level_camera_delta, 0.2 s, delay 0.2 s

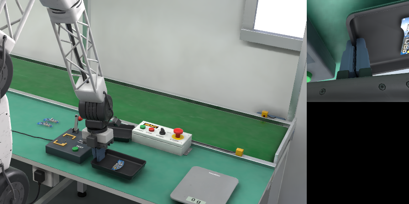R -133 892 1461, 8 100 -4, 89 -9 -44, 2. Camera 922, 3 42 91, 100 -6 0

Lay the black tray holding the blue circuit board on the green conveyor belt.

R500439556500500500498
